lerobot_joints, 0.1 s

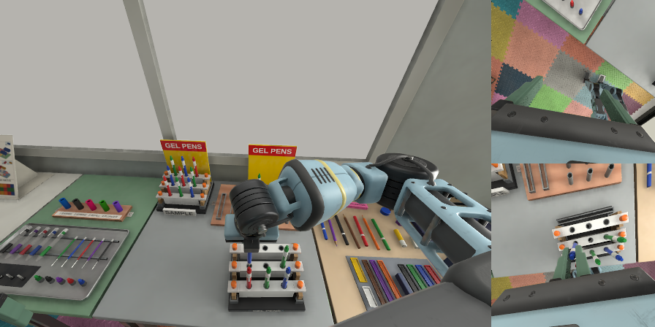R joints 90 32 -88 126 -115 97 -72, 378 -110 200, 26 -7 -96, -27 -96 -1, 11. L joints 108 83 -98 128 -91 88 -135, 327 382 237, 1 0 -100, 0 -100 0, 110. Torso joints 502. Base. Head -16 36. Camera 119 -24 648, 78 -22 -59, -27 -96 0
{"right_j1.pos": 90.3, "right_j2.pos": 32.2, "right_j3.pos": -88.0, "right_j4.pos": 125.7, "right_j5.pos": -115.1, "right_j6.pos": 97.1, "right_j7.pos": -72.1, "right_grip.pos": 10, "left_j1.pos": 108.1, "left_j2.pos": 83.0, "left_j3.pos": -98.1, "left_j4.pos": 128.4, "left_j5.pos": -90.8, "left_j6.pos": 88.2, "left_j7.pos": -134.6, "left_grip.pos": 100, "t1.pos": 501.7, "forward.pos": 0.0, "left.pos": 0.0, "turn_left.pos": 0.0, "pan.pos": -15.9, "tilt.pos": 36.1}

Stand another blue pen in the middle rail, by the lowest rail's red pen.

{"right_j1.pos": 90.3, "right_j2.pos": 32.3, "right_j3.pos": -88.0, "right_j4.pos": 125.8, "right_j5.pos": -115.2, "right_j6.pos": 96.9, "right_j7.pos": -72.6, "right_grip.pos": 7, "left_j1.pos": 108.1, "left_j2.pos": 83.0, "left_j3.pos": -98.1, "left_j4.pos": 128.4, "left_j5.pos": -90.8, "left_j6.pos": 88.2, "left_j7.pos": -134.6, "left_grip.pos": 100, "t1.pos": 501.7, "forward.pos": 0.0, "left.pos": 0.0, "turn_left.pos": 0.0, "pan.pos": -16.0, "tilt.pos": 36.2}
